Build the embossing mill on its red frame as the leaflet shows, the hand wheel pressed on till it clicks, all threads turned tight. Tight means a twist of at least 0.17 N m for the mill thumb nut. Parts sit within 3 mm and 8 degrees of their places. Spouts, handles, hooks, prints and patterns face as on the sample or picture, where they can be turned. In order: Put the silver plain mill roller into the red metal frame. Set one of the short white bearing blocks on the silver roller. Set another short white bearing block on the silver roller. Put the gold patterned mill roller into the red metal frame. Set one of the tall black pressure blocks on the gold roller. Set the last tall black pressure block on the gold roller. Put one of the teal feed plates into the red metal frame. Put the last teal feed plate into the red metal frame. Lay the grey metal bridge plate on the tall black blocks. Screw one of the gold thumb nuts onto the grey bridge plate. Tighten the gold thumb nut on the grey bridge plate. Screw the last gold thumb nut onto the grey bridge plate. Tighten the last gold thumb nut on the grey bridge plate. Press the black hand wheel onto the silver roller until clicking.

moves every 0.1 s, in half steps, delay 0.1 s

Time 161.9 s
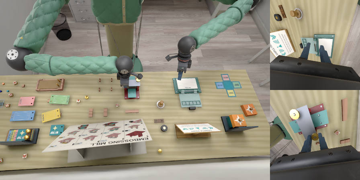C565 R492705357500600500496500400024e366649365 L575694364509595470529526592032e667628460

R498496502500536502500
R498496502500536500500
R496496502500536500500
R496496502500536500500
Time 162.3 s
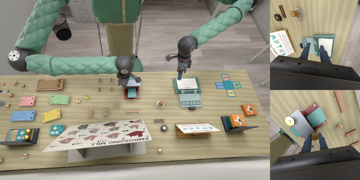C565 R492705357500600501466500406024e366651366 L575694364509595470529526592032e667628460

R498496502498534500500
R498496502498540500500
R498496502500566500500e508514501
R498496502500588500500
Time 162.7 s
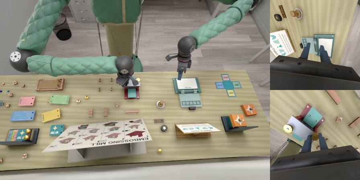C565 R492705357500600500438500422024e366654366 L575693364509595470529526592032e667628460

R498496504500574500500
R498496504500550500500
R498496504500538500500
R498496504500536500500
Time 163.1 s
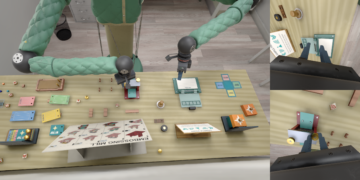C565 R492705357500600500408500461024e366657367 L575694364509595470529526592032e667628460

R498496504500536500500
R498496504500540500500
R498496504500564500500
R498496504500586500500
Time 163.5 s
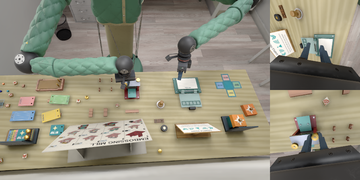C565 R492705357500600500400500492024e367660368 L575694364509595470529526592032e667628460

R498496504500574500500
R498496504500552500500
R498496504500540500500
R498496504500536500500
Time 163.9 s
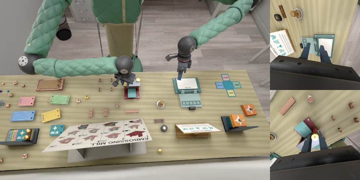C565 R492706357500600500409500541024e367666370 L575694364509595470529526592032e667628460

R498496504500536500500
R498496504500540500500
R498496504500564500500
R498496502500586500500e511528509
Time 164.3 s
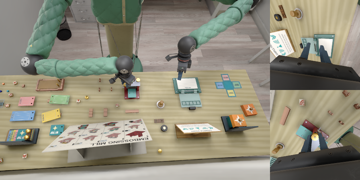C565 R492706357500600500426500567024e368669371 L575694364509595470529526592032e667628460

R498496502500560500500
R498496502500520500500
hold
hold
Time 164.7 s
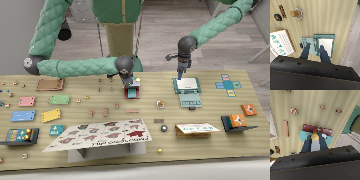C565 R492706357500600500454500589024e369673372 L575693364509595470529526592032e667628460

R498496502500490500510
R498496502500476500508
R498496502502450500500
R500496504502424500500
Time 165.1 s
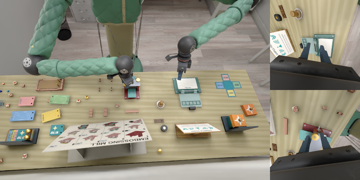C565 R492705357500600500443500582032e369672372 L575694364509595470529526592032e667628460

R500496502500406498500
R498498502500396498500
R496498502500392500500
R498496502500390500500
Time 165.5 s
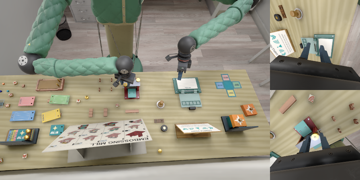C565 R492705357500600500403500524032e368665370 L575694364509595470529526592032e667628460

R498496502500392498500
R498498502500394498500
R498496502500392500500e503462486
R498496502500392500500
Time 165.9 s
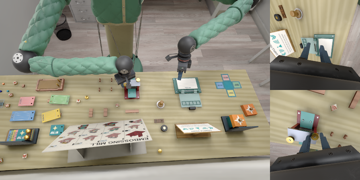C565 R492706357500600500416500445032e366657367 L575694364509595470529526592032e667628460

R500496502500390498500
R498498502500394500500
R498498502500390500500
R498496502500392500500
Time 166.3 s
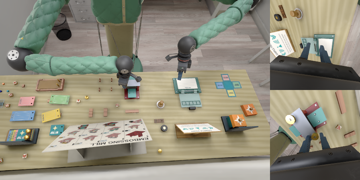C565 R492705357499600500484500401032e366650365 L575694364509595470529526592032e667628460

R498496502500392500500
R500496502502394498500
R498496502502392500500
R498498502500392500500
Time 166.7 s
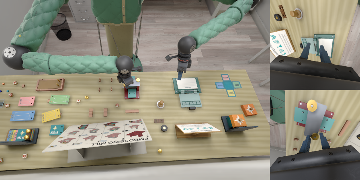C565 R492705357500600501560501420032e366644364 L575694364509595470529526592032e667628460

R498498502500390498500
R498496502500390498500e509472493
R498496502500390500500
R498496502500392500500
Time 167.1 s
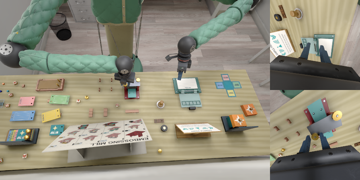C565 R492705357500600500600500491032e366638363 L575694364509595470529526592032e667628460

R500498502500392500500
R498498502500390500500
R498496502500392500500
R498496502500400500500
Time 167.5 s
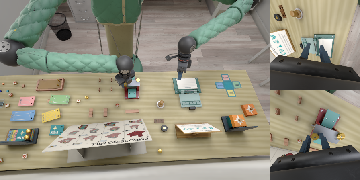C565 R492705357500600500575500566032e367633362 L575694364509595470529526592032e667628460

R498498502500436500500
R498498502
hold
R498496502500500500500
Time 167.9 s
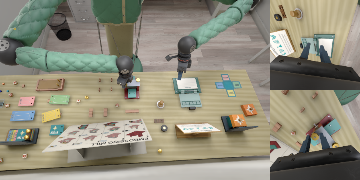C565 R492705357500600500544500590032e367631361 L575694364509595470529526592032e667628460

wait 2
R498498502500510500488
R498498502500524500500
R498498502500550500500
R498496502500576500500
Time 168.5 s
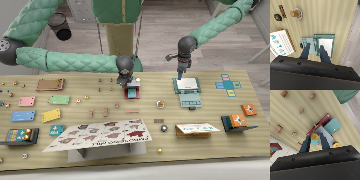C565 R492705357500600500552500586028e367631361 L575694364509595470529526592032e667628460

R498496502498594500500e504514500
R498496502498604500500
R498496502500608500494
R498496502500606500500
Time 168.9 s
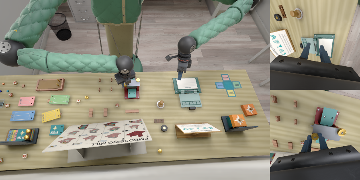C565 R492705357500600500594500534024e367635362 L575693364509595470529526592032e667628460

R498496502500608500500
R498496502498604500500
R498496502498578500500
R498496502500552500500
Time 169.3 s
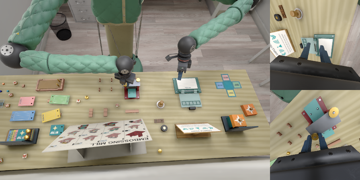C565 R492705357500600500590500457024e366640363 L575694364509595470529526592032e667628460

R498496502500538500500
R498496502500536500500
R498496502500536500500
R498496502500536500500
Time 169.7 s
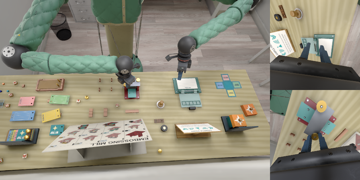C565 R492705357500600500570500429024e366643363 L575693364509595470529526592032e667628460

R498496502500536500500
R498496502500536500500
R498496502500536500500
R498496502500536500500e506504498
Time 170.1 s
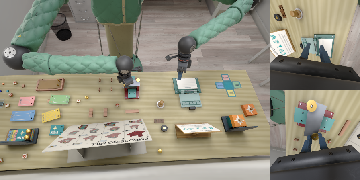C565 R492705357500600500548500412024e366645364 L575694364509595470529526592032e667628460

R498496502500536500500
R498496502500534500500
R498496502500534500500
R498496502500536500500
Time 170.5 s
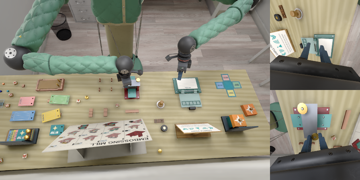C565 R492705357500600500526500403024e366646364 L575694364509595470529526592032e667628460

R498496502500536500500
R498496502500536500500
R498496502500536500500
R498496502500536500500
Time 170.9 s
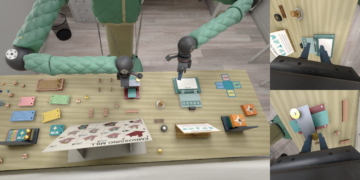C565 R492705357500600500495500400024e366648365 L575694364509595470529526592032e667628460

R498496502500536500500
R498496502500534502500
R498496502500536502500
R498496502500534500500
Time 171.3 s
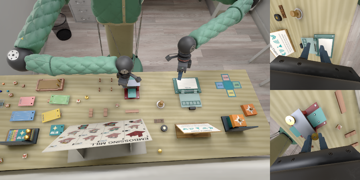C565 R492705357500600500472500404024e366650365 L575694364509595470529526592032e667628460

R498496502498534500500
R498496502498536500500
R498496502500536500500
R498496502500534500500
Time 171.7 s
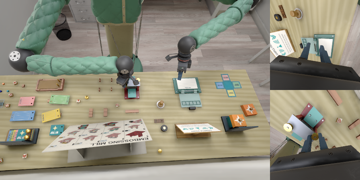C565 R492705357500600500444500417024e366653366 L575694364509595470529526592032e667628460

R498496502500536500500
R498496502500536500500
R498496502500536500500
R498496502500540500500
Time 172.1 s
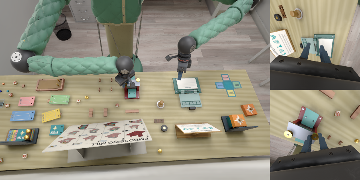C565 R492705357500600500426500433024e366655367 L575694364509595470529526592032e667628460

R498496502500566500500
R498496502498592500500
R498496502498606500500e508528507
R498496502500608500500
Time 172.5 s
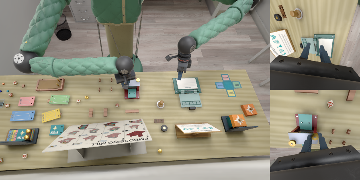C565 R492705357500600500402500479024e367660368 L575694364509595470529526592032e667628460

R498496502500610500500
R498496502500604500500
R498496502500576500500
R498496502500552500500
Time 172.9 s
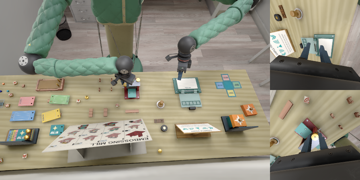C565 R492706357500600500417500556024e368667370 L575694364509595470529526592032e667628460

R498496502500540500500
R498496502500536500500
R498496502500536500500
R498496502500532500500
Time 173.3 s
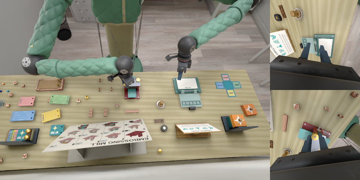C565 R492706357500600500441500581024e368671372 L575693364509595470529526592032e667628460

R498496502500520500500
hold
R498496502500502500500
hold
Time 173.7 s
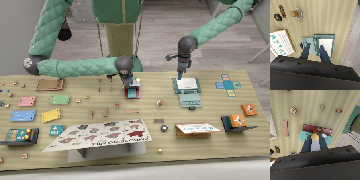C565 R492706357500600500454500589024e369672372 L575693364509595470529526592032e667628460

hold
R498496502500490500510
R498496502500476500508
R498496502500450500500
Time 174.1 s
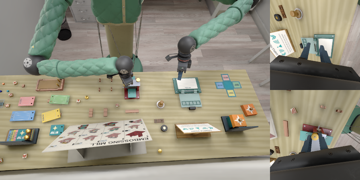C565 R492706357500600500452500588028e369672372 L575694364509595470529526592032e667628460

R498498502500424500500
R498496502500406500500
R498496504500396500500
R500496502500392498500
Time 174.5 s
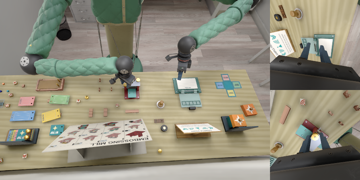C565 R492705357500600500420500560032e368667370 L575694364509595470529526592032e667628460

R498498502500390498500e499460486
R498498502500390500500
R498496502500394500500
R498496502500392500500
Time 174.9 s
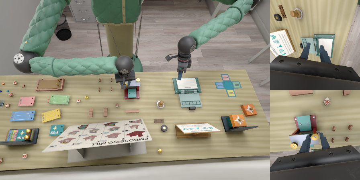C565 R492705357500600500404500473032e367658367 L575694364509595470529526592032e667628460

R498496502500390500500
R498498502502392498500
R498498502500390498500
R498498502500392500500
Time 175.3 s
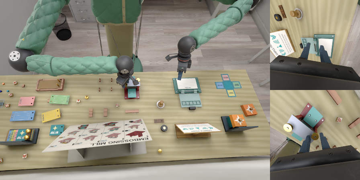C565 R492705357500600500454500411032e366651366 L575694364509595470529526592032e667628460

R500496502500392500500
R500496502500390500500
R498498502500392500500
R498498502500392500500e505474492
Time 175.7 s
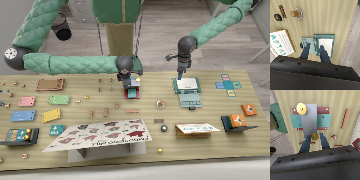C565 R492706357500600500534500406032e366645364 L575694364509595470529526592032e667628460

R498498502502390498500
R498496502502390500500
R498496502500390500500
R498496502500392500500
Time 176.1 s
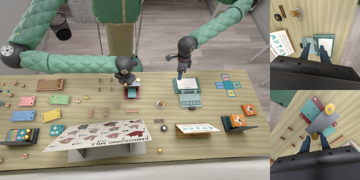C565 R492706357500600501592501461032e366640363 L575694364509595470529526592032e667628460

R498498502500394500500
R500498502500390498500e506478494
R498498502500390498500
R498496502500392500500
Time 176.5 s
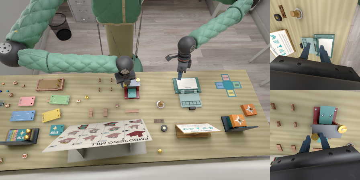C565 R492706357500600500595500531032e367634362 L575694364509595470529526592032e667628460

R498498504500398500500
R498496502500438500500
hold
R498498502500496500500
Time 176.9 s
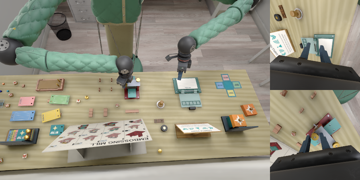C565 R492706357500600500545500589032e367631361 L575694364509595470529526592032e667628460

hold
hold
R498498502500512500488
R498496502500524500500
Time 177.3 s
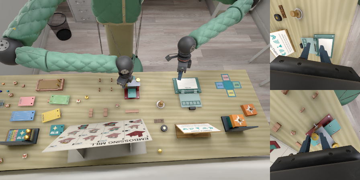C565 R492706357500600500544500590032e367631361 L575694364509595470529526592032e667628460

R498496502500550500500
R498496502500576500500
R498496502498596500500
R498496502498604500494e506518500
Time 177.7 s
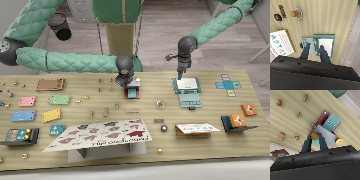C565 R492706357500600501573500568024e367633362 L575694364509595470529526592032e667628460

R498496502500608500500
R498496502500608500500
R498496502500610500500
R498496502500610500500
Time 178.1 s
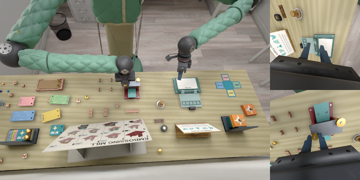C565 R492706357500600500600500495024e367637362 L575694364509595470529526592032e667628460

R498496502500608500500
R498496502500606500500
R498496502500576500500
R498496502500548500500e506506498
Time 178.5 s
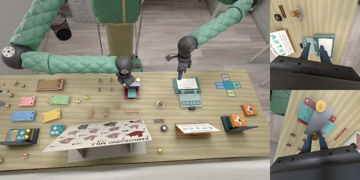C565 R492706357500600500564500424024e366643364 L575693364509595470529526592032e667628460

R498496502500540500500
R498496502500538500500
R498496502500536500500
R496496502500534500500
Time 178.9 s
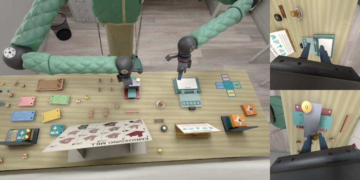C565 R492706357500600500535500406024e366645364 L575694364509595470529526592032e667628460

R496496502500534502500
R496496502500536502500
R498496502500536500500
R498496502500534500500
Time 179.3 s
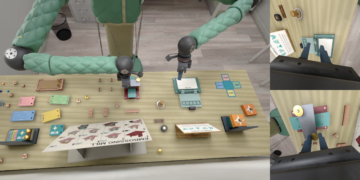C565 R492706357500600500509500400024e366647364 L575694364509595470529526592032e667628460

R498496502500534500500
R498496502500536500500
R498496502500536500500
R498496502500536500500
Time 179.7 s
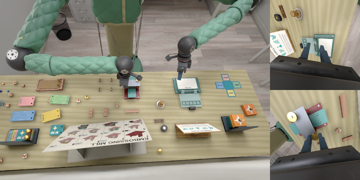C565 R492706357500600500482500402024e366649365 L575693364509595470529526592032e667628460

R498496502500536500500
R498496502500534500500
R498496502500536500500
R498496502500536500500
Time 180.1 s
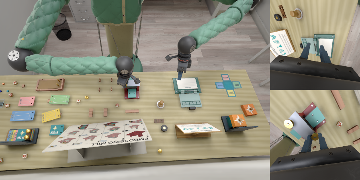C565 R492706357500600500456500410024e366651366 L575694364509595470529526592032e667628460

R498496502500534500500
R498496502500536500500
R498496502500536500500
R498496502500536500500
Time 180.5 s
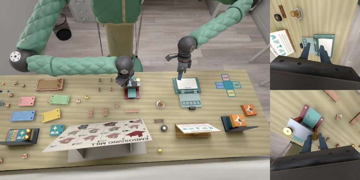C565 R492706357500600500436500423024e366654366 L575694364509595470529526592032e667628460

R498496502500536500500
R498496502500540500500
R498496504500566500500
R498496504500594500500e510524505
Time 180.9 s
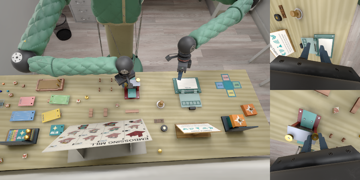C565 R492706357500600500415500448024e366656367 L575694364509595470529526592032e667628460

R498496504500604500500
R498496504500602500500
R498496502500462500500
hold
